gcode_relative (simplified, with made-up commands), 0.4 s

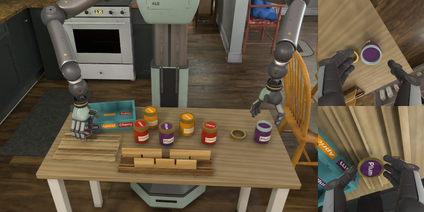R 494 -360 857, 4 -1 -100, 96 -27 4, 62, tips 0 -41 145, 23 37 147, 0 39 147, -23 38 147. L 433 458 936, -1 -1 -100, 67 74 -1, 83, tips 0 51 145, 23 -49 147, 0 -50 146, -23 -49 147. Base. Camera 1536 79 1703, -83 -8 -55, -8 100 -2

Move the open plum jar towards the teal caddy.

T1 G91 G1 X-1.1 Y0.1 Z-0.3 A0.0 B0.0 C0.0 S59.8
T2 G91 G1 X1.0 Y0.3 Z-5.9 A0.0 B0.0 C0.0 S83.6
